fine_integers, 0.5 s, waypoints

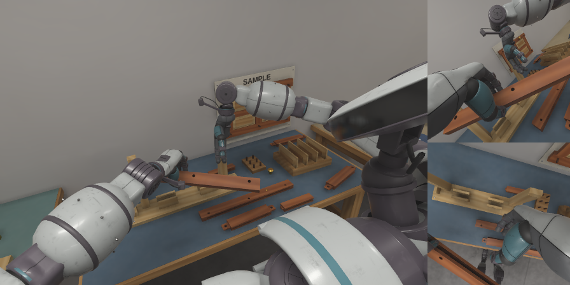R 697 81 1074, -68 30 -67, 65 -17 -74, 57, tips 22 19 153, 34 97 155, 9 97 154. L 641 267 1084, 38 -22 -90, -77 47 -44, 39, tips 21 -27 153, 33 -86 154, 9 -87 154. Base. Camera -65 369 1610, 82 -28 -50, -37 -93 -9
69653,8130,107352,-19068,-13992,5276,5740,2157,1918,15329,3371,9668,15473,883,9728,15442,64130,26687,108363,-14022,24908,-5723,3880,2081,-2734,15308,3319,-8633,15443,906,-8676,15393,0,0,0

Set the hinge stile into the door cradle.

67228,16952,104279,-18586,-10978,6251,5740,2157,1943,15330,3373,9649,15471,905,9682,15443,64118,26499,102442,-14138,24380,-6288,2428,2480,-5834,14408,3159,-7171,15091,796,-7243,14904,-10,-10,0
